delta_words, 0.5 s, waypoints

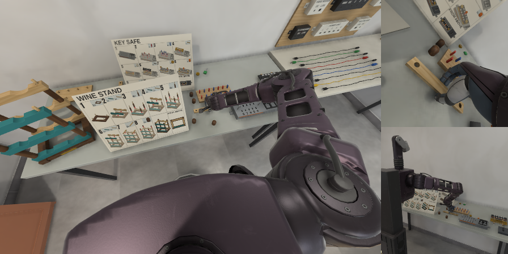R 107 627 449, 12 99 2, -21 0 98, 26, tips 13 20 105, 20 59 105, 5 59 105, -8 34 55, -18 32 50. Base. Camera 642, 0 89 45, 100 0 0

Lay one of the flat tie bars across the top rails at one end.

R left 1 down 2 tipaway 0 close 20t499506499i500496500m500496500r500500499l500500500 B500500500
